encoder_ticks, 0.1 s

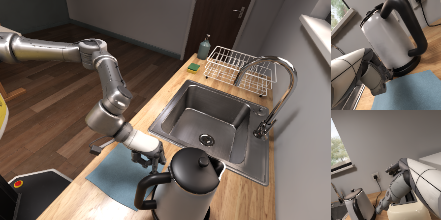R joints -26 59 89 133 -104 74 -106, 338 -522 302, 87 26 -43, 42 -83 36, 104, tips 9 -10 133, 25 112 135, 7 113 135, -11 113 131. L joints 94 9 -70 79 -141 61 -110, 598 -313 53, 28 -24 -93, -79 50 -36, 0, tips 23 -48 87, 19 -51 134, 6 -47 80, -11 -43 71. Torso joints 629. Camera 456 -592 577, 34 68 -65, 93 -34 14
1753,2714,3059,3561,863,2893,846,104,9,-10,133,25,112,135,7,113,135,-11,113,131,3121,2145,1252,2949,449,2747,796,0,23,-48,87,19,-51,134,6,-47,80,-11,-43,71,629

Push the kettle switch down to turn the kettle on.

1753,2714,3059,3561,863,2893,846,104,9,-10,133,25,112,135,7,113,135,-11,113,131,3115,2143,1246,2949,440,2743,802,0,22,-48,87,19,-52,135,6,-47,81,-11,-43,71,629
